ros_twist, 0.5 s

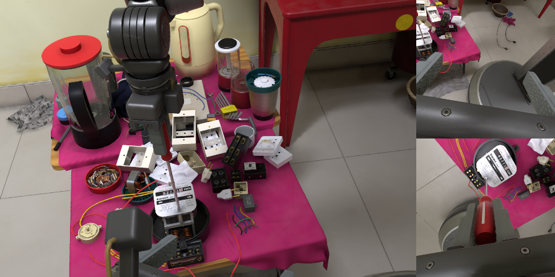R 443 -308 283, 0 0 -100, -30 -95 0, 20. L 369 46 428, -45 -74 -49, -87 50 5, 110. Camera 371 296 808, -1 -75 -66, -99 8 -9

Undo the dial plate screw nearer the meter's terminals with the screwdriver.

right_twist: {linear: {x: 0.001, y: 0.003, z: 0.008}, angular: {x: 0.01, y: 0.00, z: 0.45}}
right_gripper: {position: 0.000}
left_twist: {linear: {x: 0.000, y: 0.000, z: 0.000}, angular: {x: 0.00, y: 0.00, z: 0.00}}
left_gripper: {position: 0.110}
